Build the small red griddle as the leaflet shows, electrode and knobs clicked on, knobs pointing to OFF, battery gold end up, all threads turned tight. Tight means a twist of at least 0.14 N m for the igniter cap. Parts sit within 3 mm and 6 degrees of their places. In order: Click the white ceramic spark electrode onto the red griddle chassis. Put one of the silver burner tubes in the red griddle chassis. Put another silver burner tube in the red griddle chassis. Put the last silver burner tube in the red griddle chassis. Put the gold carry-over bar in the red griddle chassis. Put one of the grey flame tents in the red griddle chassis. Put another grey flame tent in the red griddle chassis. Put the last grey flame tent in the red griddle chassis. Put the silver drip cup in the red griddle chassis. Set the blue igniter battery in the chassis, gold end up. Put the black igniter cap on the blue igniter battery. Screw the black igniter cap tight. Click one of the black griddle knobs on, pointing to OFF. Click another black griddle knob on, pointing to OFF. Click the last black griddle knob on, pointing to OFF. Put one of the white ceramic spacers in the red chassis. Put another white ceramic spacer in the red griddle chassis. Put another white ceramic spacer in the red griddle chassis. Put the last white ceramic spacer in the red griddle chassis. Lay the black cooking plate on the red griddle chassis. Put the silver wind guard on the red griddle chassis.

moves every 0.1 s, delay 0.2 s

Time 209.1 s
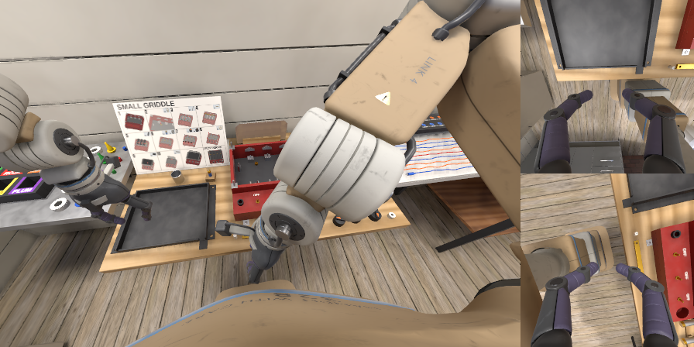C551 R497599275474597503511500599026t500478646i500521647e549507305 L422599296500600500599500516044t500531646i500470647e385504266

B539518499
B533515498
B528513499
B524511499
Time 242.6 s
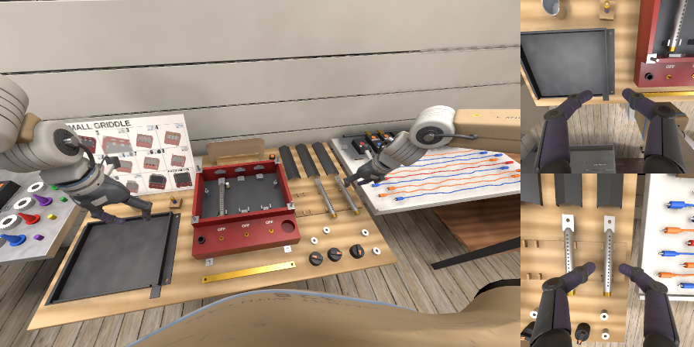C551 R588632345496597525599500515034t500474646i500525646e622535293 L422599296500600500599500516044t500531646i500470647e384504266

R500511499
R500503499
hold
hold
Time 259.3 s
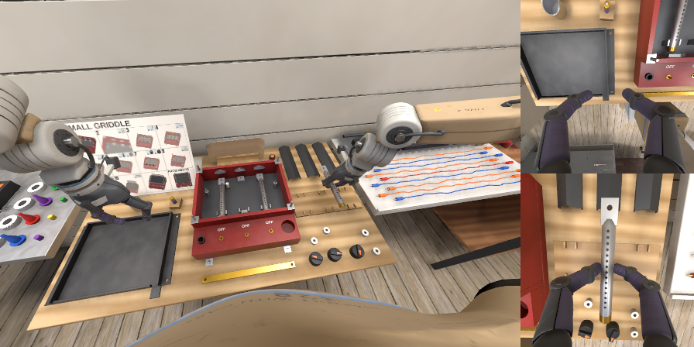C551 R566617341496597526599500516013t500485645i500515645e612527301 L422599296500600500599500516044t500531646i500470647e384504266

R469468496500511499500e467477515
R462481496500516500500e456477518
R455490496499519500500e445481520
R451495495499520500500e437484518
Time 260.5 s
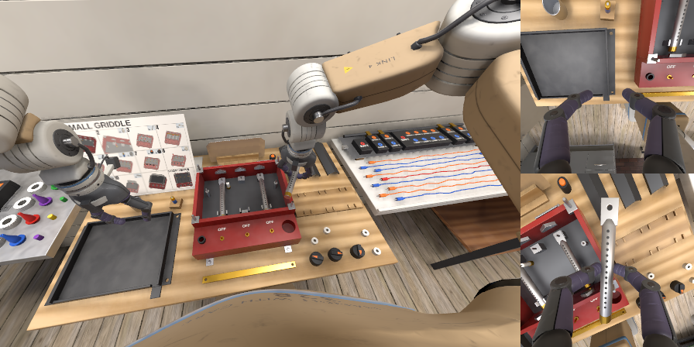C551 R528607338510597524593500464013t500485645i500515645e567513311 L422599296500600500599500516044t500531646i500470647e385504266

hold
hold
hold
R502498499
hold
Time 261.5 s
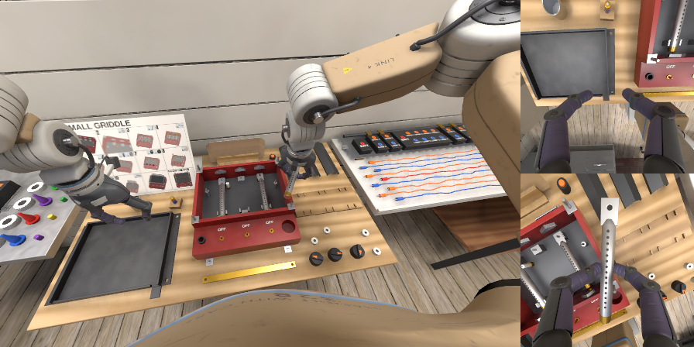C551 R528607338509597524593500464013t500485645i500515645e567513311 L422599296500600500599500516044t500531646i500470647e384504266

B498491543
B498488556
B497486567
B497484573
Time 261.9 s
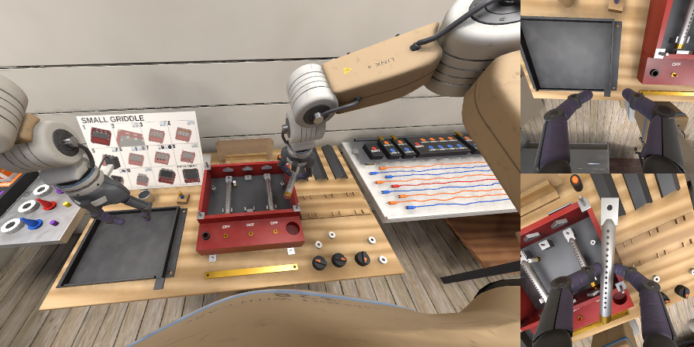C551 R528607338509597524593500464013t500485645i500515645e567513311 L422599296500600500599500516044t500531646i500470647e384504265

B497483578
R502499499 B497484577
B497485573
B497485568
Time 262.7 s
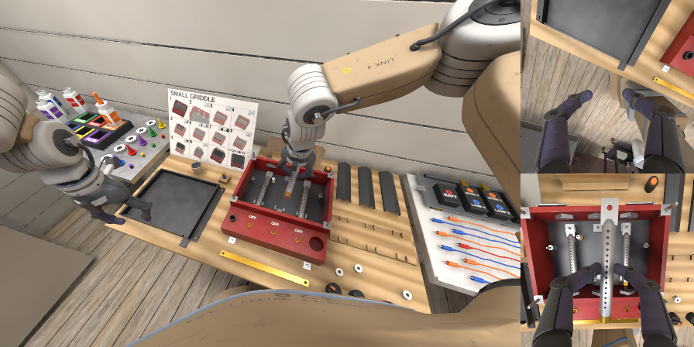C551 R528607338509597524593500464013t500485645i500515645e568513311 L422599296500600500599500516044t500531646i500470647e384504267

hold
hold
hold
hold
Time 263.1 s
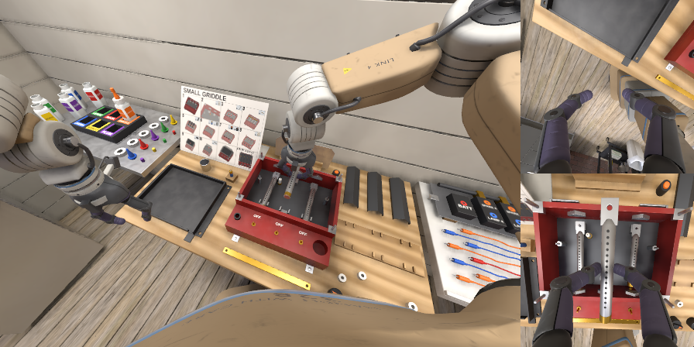C551 R528607338509597524593500464013t500485645i500515645e567513311 L422599296500600500599500516044t500531646i500470647e384504266

R501501498
R501516499
R501533499
R502545499
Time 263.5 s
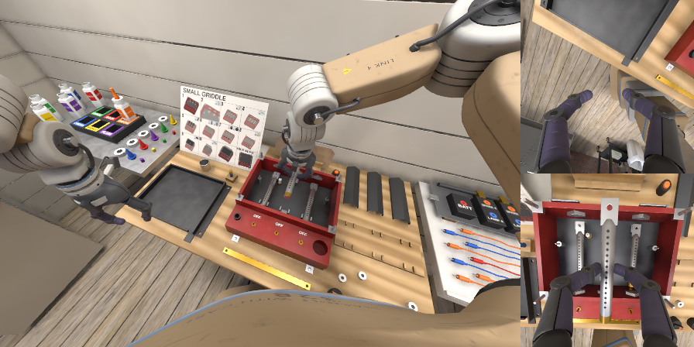C551 R528610338509597524593500464013t500485645i500515645e567515312 L422599296500600500599500516044t500531646i500470647e384504266

R502547499
R501543499
R501534499
R501519498
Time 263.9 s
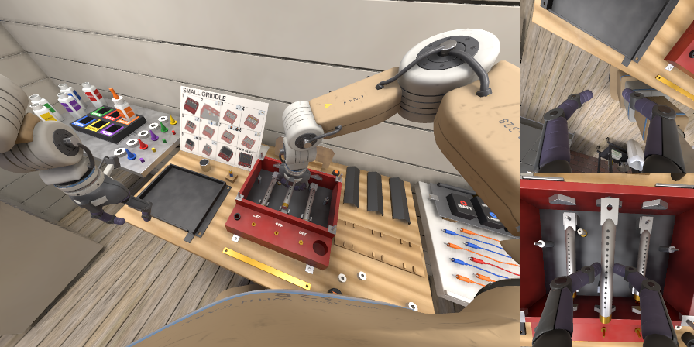C551 R528630338509597524593500464013t500485645i500515645e564528314 L422599296500600500599500516044t500531646i500470647e384504265

hold
hold
hold
hold
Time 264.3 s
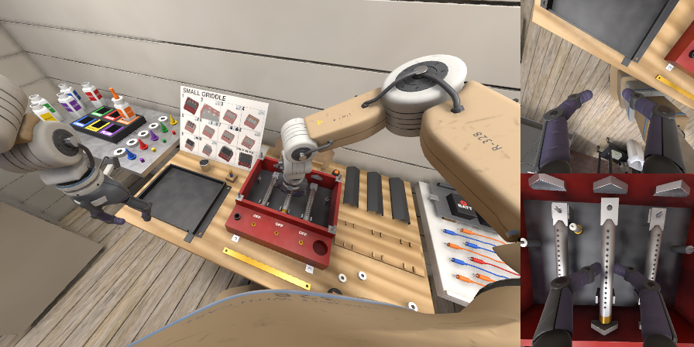C551 R528634338509597524593500464013t500485645i500515645e563532315 L422599296500600500599500516044t500531646i500470647e384504266

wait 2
R501499500500501500500
R501501501
R501503501499501501500
R501504500
R501504499
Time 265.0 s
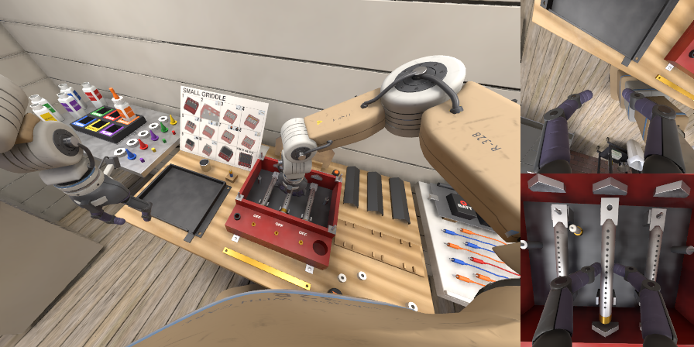C551 R528635339509597524593500463013t500485645i500515645e563533315 L422599296500600500599500516044t500531646i500470647e384504266

R501504498
R501504498
R501504499
R500503499
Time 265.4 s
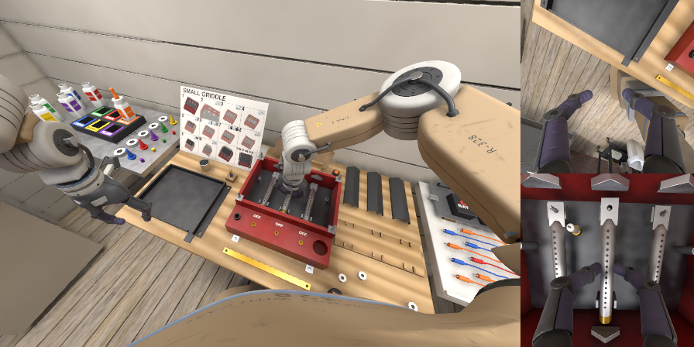C551 R529637339509597523593500463013t500485645i500515645e563535315 L422599296500600500599500516044t500531646i500470647e384504266

R500503499
R501504499
R501504499e501510500
R501503499e502509500
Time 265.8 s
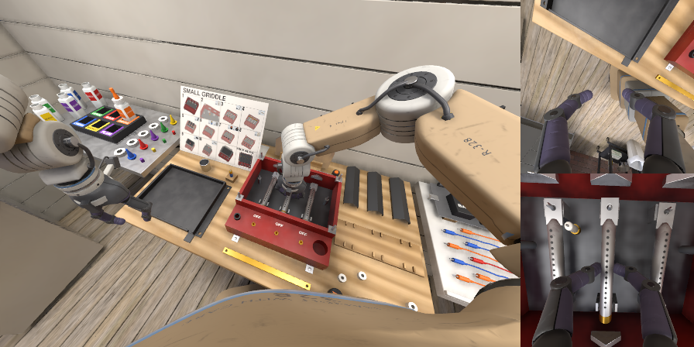C551 R528639339509597523593500463013t500485645i500515645e563536315 L422599296500600500599500516044t500531646i500470647e384504266

Re501506500
R501498499
hold
hold
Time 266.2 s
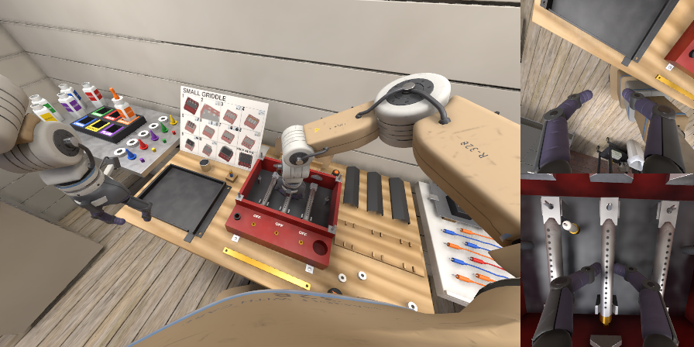C551 R528640339509597523593501463013t500485645i500515645e563538315 L422599296500600500599500516044t500531646i500470647e384504266

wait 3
R501499499t500521490i500469483
Rt500509497i500486495
Rt500499500i500501500
Rt500497500i500503500
Rt500496500i500504500
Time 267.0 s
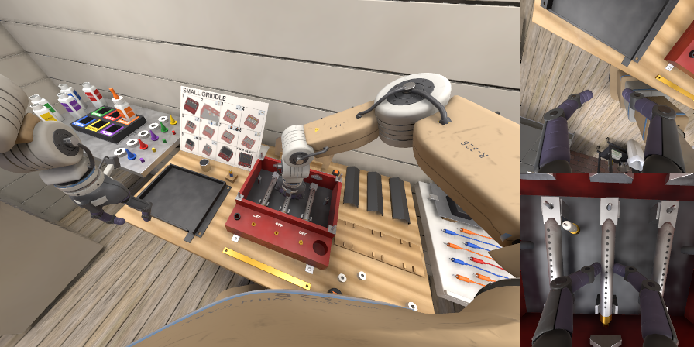C551 R528640339509597523593501463016t500483646i500517646e564538315 L422599296500600500599500516044t500531646i500470647e384504266

Rt500493500i500506500
Ri500506500
hold
R501497498
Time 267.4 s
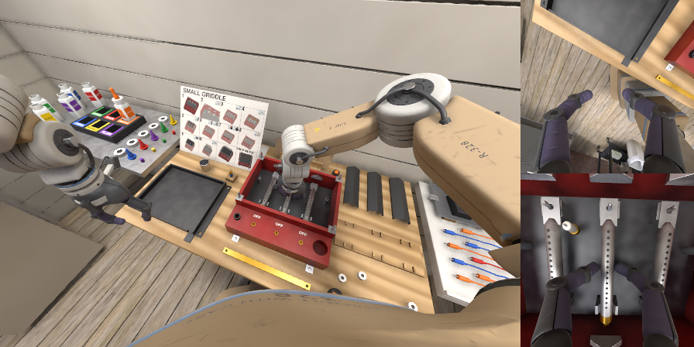C551 R528640339509597523593501463029t500477646i500523646e563538315 L422599296500600500599500516044t500531646i500470647e384504266

R501483499
R501465499i500500501
R498451493
R495448485500502500500
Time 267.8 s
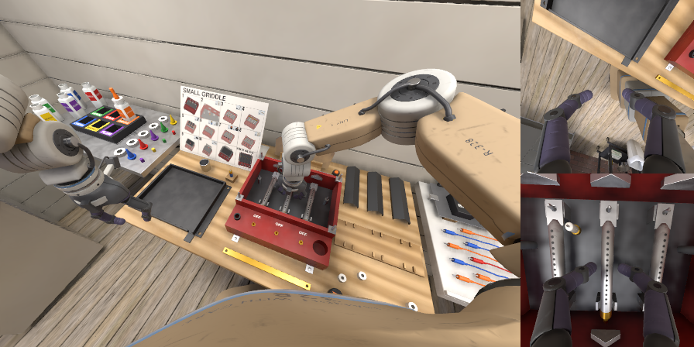C551 R528633339509597523593501463031t500476646i500524646e565534315 L422599296500600500599500516044t500531646i500470647e384504265

R490456475499514502500e492467495
R487472467497529504500e483473494
R483486457496538506500e478482494
R480494449496542506500e473487493
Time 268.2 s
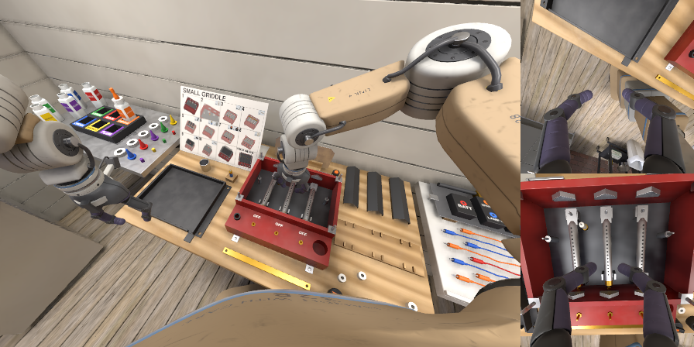C551 R524616328510598519580504440031t500476646i500524647e563521313 L422599296500600500599500516044t500531646i500470647e384504266

R479498446496541506500e474495494
R479498445496542507500e477497494
R479499444497542507500e479499495
R480499445497542507500e481504496
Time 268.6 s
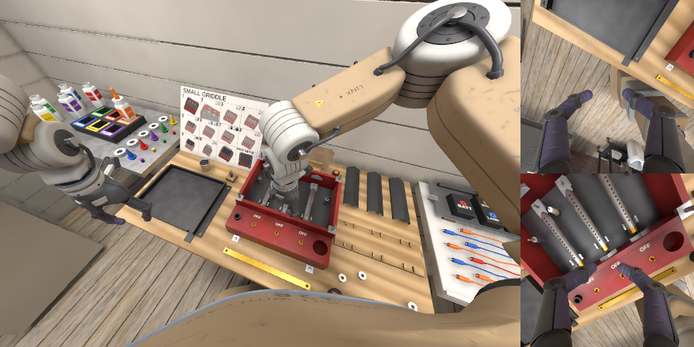C551 R515616306509599509534506406031t500476646i500524647e553517311 L422599296500600500599500516044t500531646i500470647e384504266

R481503448496541507500e484511498
R483507452496541507500
R486517460497533505500
R489527469498522504500
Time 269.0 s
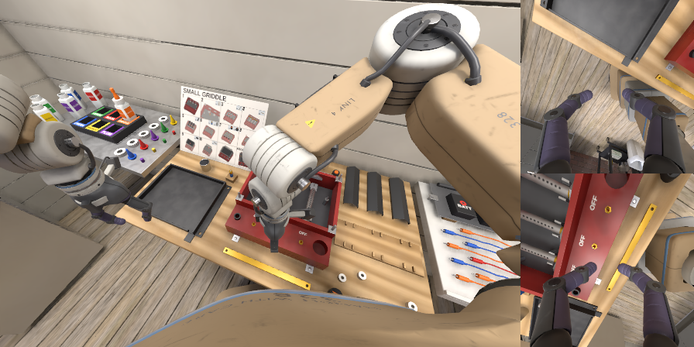C551 R508617288504600503484503401031t500476646i500524647e545520309 L422599296500600500599500516044t500531646i500470647e385504266

R493537481498512502500
R497542490e493541500 Le500501501
R500542496
R502537498
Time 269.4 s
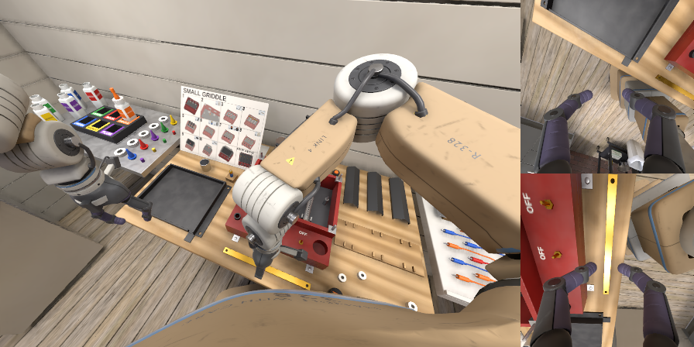C551 R504631280501600499463500407031t500476646i500524647e539534308 L422599296500600500599500516044t500531646i500470647e385504266

R502524499
R501509500501500501500
hold
hold
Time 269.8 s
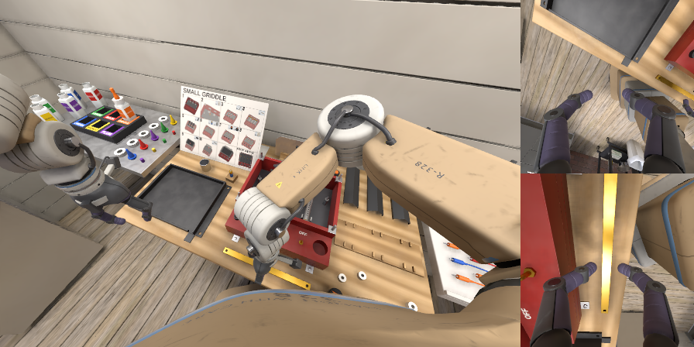C551 R504642279501600500464500407031t500476646i500524647e538544308 L422599296500600500599500516044t500531646i500470647e384504266

hold
R501505499
R501511499
R500514499
R500513499500500501500e503514499
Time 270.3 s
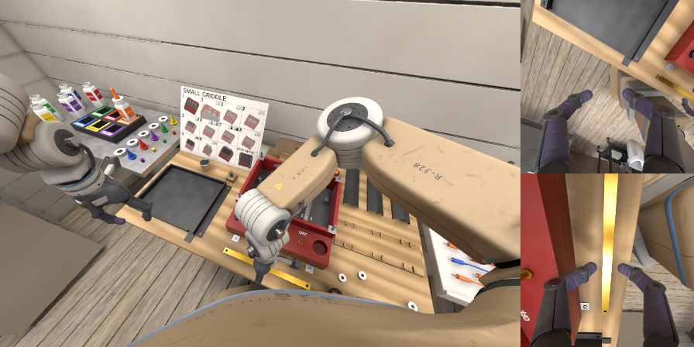C551 R504644279500600500464500407031t500476646i500524647e538545307 L422599296500600500599500516044t500531646i500470647e385504266

R500508499e503512499
hold
Rt500499501
R502499500
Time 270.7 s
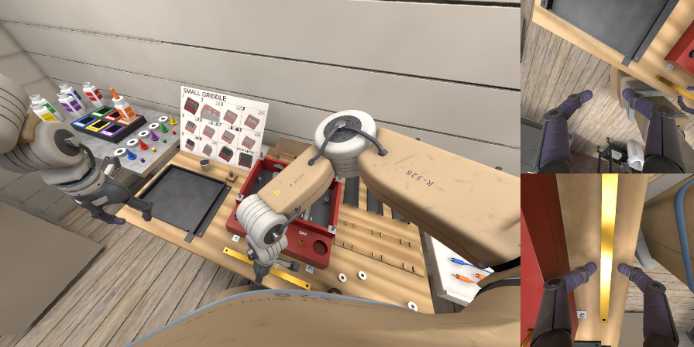C551 R504648279500600500464500407031t500476646i500524647e539549307 L422599296500600500599500516044t500531646i500470647e385504266

hold
hold
Rt500506500i500494500
R501499499
Rt500506500i500494500
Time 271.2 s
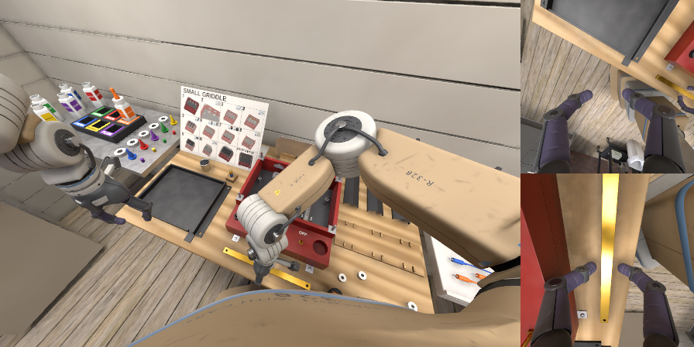C551 R504648279500600500464500407031t500476646i500524647e539549307 L422599296500600500599500516044t500531646i500470647e385504266

Rt500506500i500494500
Rt500506500i500494500
Rt500506500i500494500
Rt500506498i500492497
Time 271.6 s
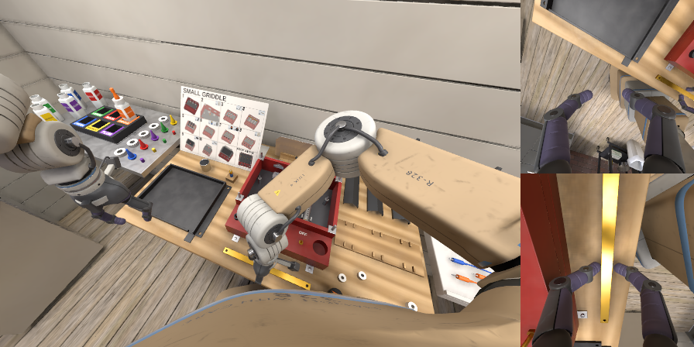C551 R504648279500600500464500407016t500484647i500516647e539550307 L422599296500600500599500516044t500531646i500470647e385504266

Rt500516492i500476488
Rt500526485i500462476
Rt500527484i500461475
Rt500521488i500468480
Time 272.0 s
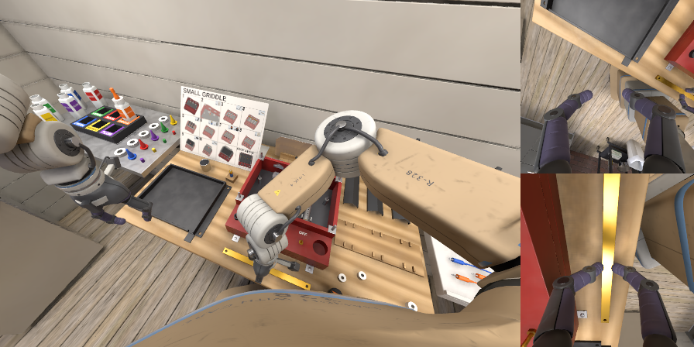C551 R504648279500600500464500407002t500491644i500510645e539549307 L422599296500600500599500516044t500531646i500470647e385504266

Ri500467479
Rt500522487i500466478
Rt500523486i500465477
hold
R501498499
R501481499
R501462499
R501446499
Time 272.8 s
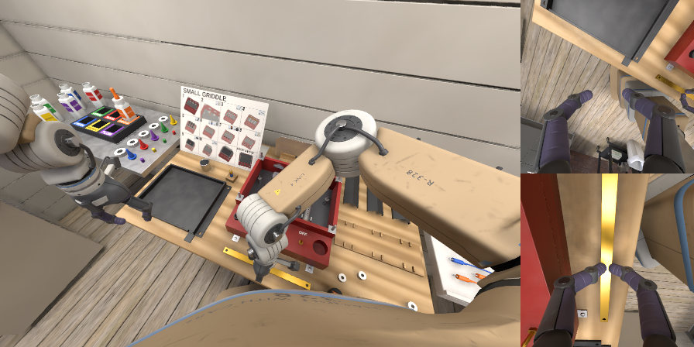C551 R504646279500600500464500407002t500491644i500509645e539548307 L422599296500600500599500516044t500531646i500470647e385504266

R502441500e506453505
R505440507e511444502
R508446517e520447502
R515459532e533462505
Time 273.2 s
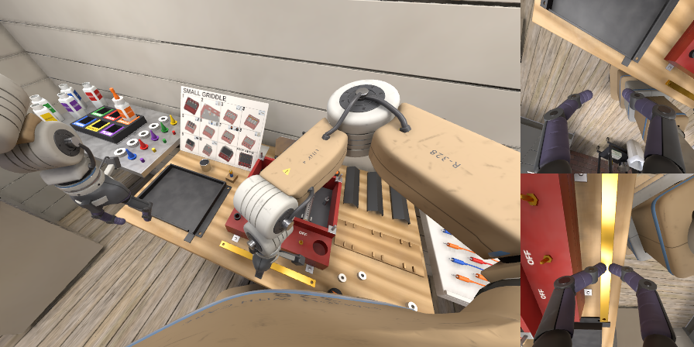C551 R504624280499600500464500407002t500491644i500509645e542529309 L422599296500600500599500516044t500531646i500470647e385504266

R520476544e541479508
R524489553
R524496553
R524498554
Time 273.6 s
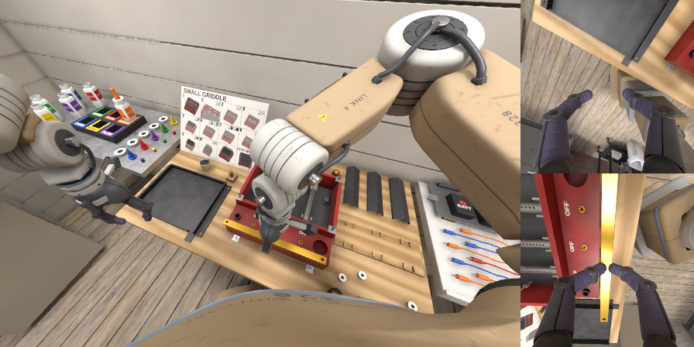C551 R510612294499600500464499407002t500491644i500509645e557518312 L422599296500600500599500516044t500531646i500470647e385504266

R524498554
R524499554
R524499555
R524501554
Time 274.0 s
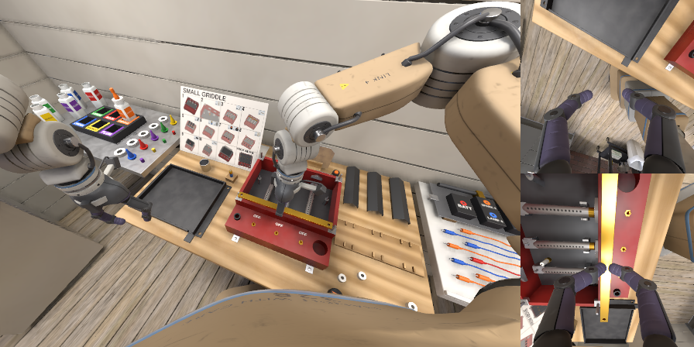C551 R519612317500600499464499407002t500491644i500509645e569519313 L422599296500600500599500516044t500531646i500470647e384504266

R524504552
R520516543
R515528534
R508535518
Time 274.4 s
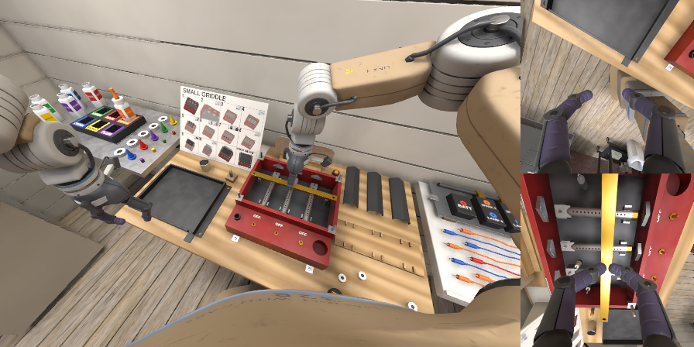C551 R529614339499600499463499407002t500491644i500509645e571522314 L422599296500600500599500516044t500531646i500470647e384504266

R503534507
R500522500
hold
hold
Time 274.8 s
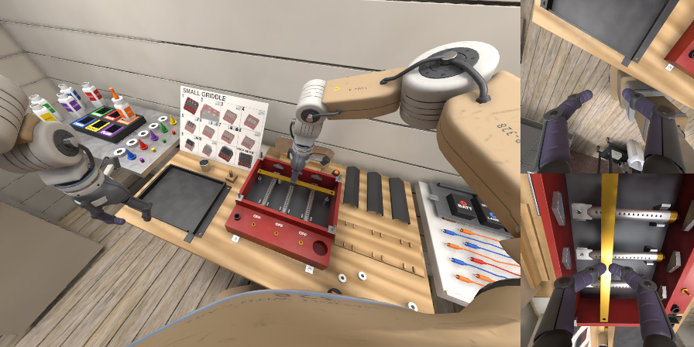C551 R532628346500600499464499407002t500491644i500509645e568531315 L422599296500600500599500516044t500531646i500470647e384504265

hold
hold
hold
hold
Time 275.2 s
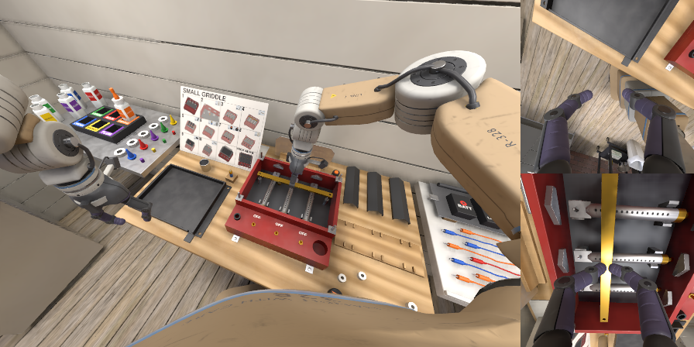C551 R531628346500600500464500407002t500491644i500509645e568531315 L422599296500600500599500516044t500531646i500470647e384504265

hold
R500500498499500500500
R499501498
R499503498
R500503498
R501504498
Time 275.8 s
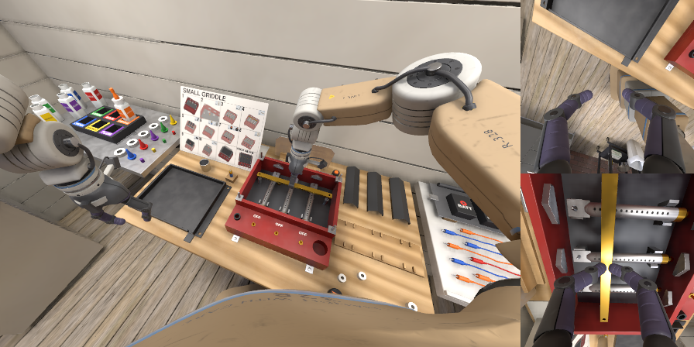C551 R531630346500600499464499407002t500491644i500509645e567532315 L422599296500600500599500516044t500531646i500470647e384504266

R501504499
R501504499
R501504498
R501504498
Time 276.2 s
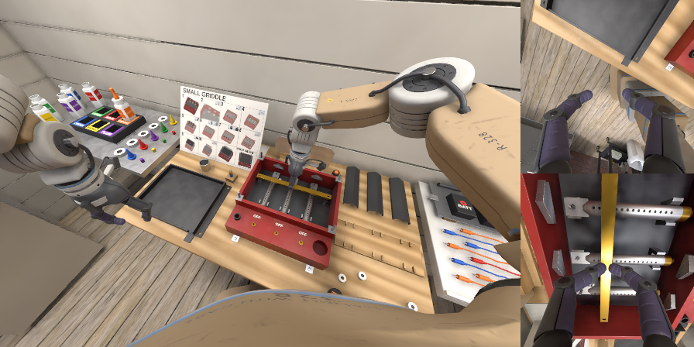C551 R531632346500600499464499407002t500491644i500509645e566533315 L422599296500600500599500516044t500531646i500470647e384504266

R501504498
R501503499
R501502499
hold
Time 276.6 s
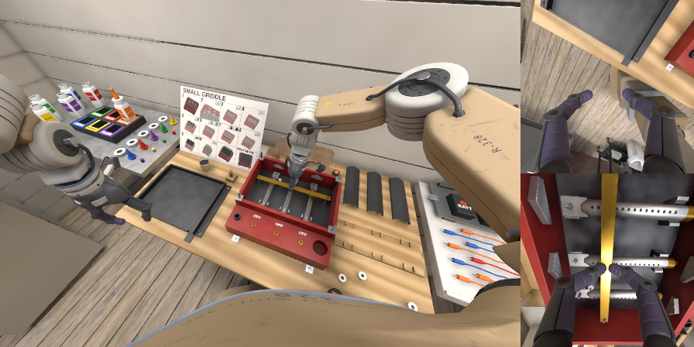C551 R531634346500600499464499407002t500491644i500509645e566535315 L422599296500600500599500516044t500531646i500470647e384504266

R501498498
hold
hold
hold
hold
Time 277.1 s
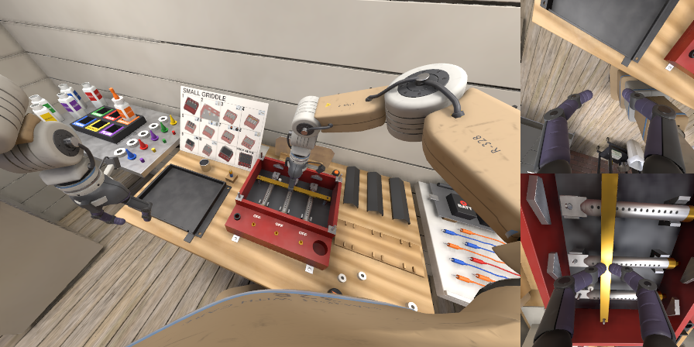C551 R531634346500600499464499407002t500491644i500509645e566535315 L422599296500600500599500516044t500531646i500470647e384504266

hold
R501499499t500522487i500467478
Rt500511493i500480488
Rt500496500i500500499
Rt500488502i500511502
Rt500487502i500514502
Rt500487503
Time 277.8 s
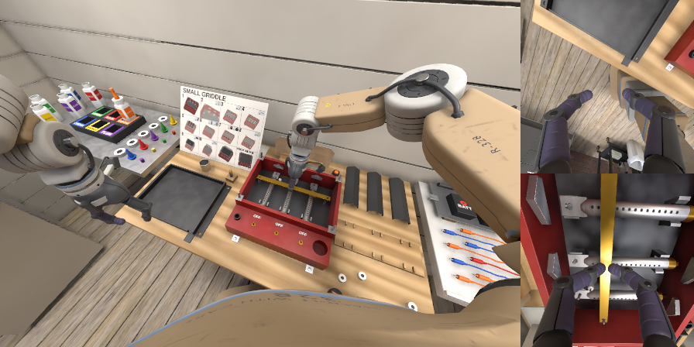C551 R531634346500600499464499407012t500484645i500513645e566535315 L422599296500600500599500516044t500531646i500470647e384504266

Rt500495501i500505501
Rt500501500i500501500
R501492498
R503475499
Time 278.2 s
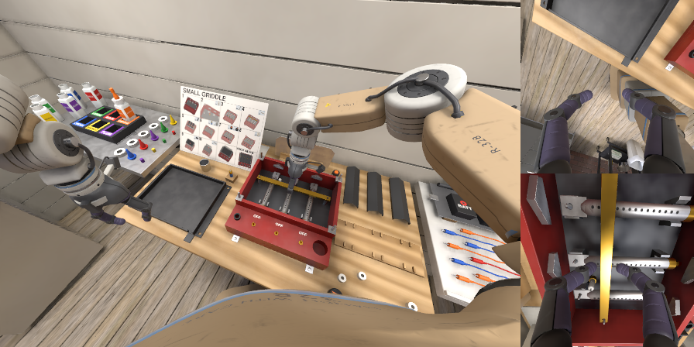C551 R531634346500600499464499407028t500477646i500521647e566535315 L422599296500600500599500516044t500531646i500470647e384504266

R510461499500497500500t500491500i500510500
R524459500501489499500t500480500i500520500
R538467499501481497500t500482500
R549481500501475496500
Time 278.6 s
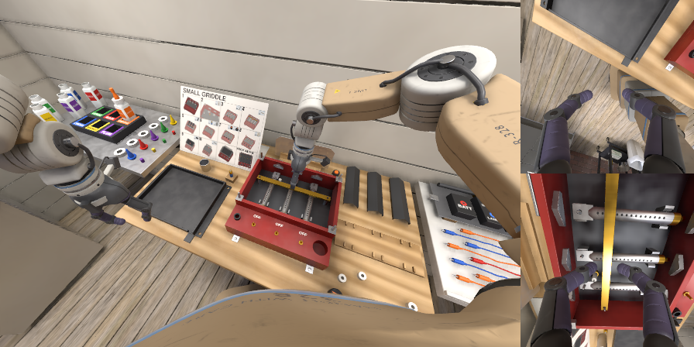C551 R537620346501600500473500404052t500465646i500533647e572526314 L422599296500600500599500516044t500531646i500470647e384504266

R555493500501472495500
R556498501502472495500e536499493
R557499501503472495500e539504491
R558499500503471495500e539502488
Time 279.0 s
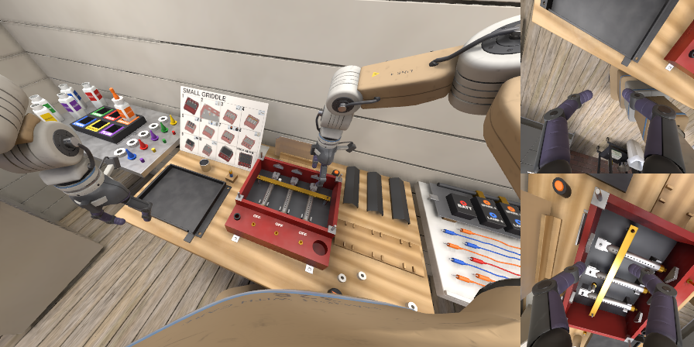C551 R559617347506600504511503401065t500459646i500541647e586521311 L422599296500600500599500516044t500531646i500470647e384504266

R556499500502472495500e537503486
R555498500502472495500e537506484
R556499501502471494500e538508481
R555499501503472495500e536509479
